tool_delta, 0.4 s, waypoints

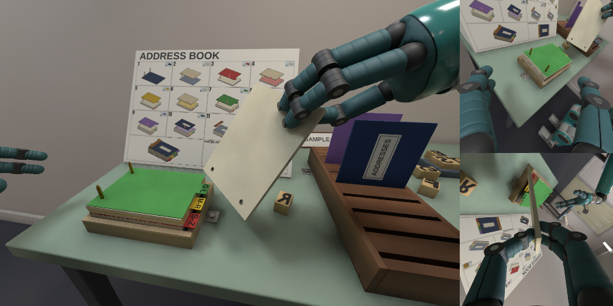R 75 50 198, -83 50 27, -55 -60 -58, 0, tips 0 -8 144, 12 8 146, -12 8 146. L -284 126 198, 79 44 44, 57 -26 -77, 126, tips 0 75 145, 12 -74 147, -12 -74 147. Base. Head 6 27. Camera 232, 0 45 89, 100 0 0

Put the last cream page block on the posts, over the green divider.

R503534595496479550500t500527483i500476487m500475485 B500500500
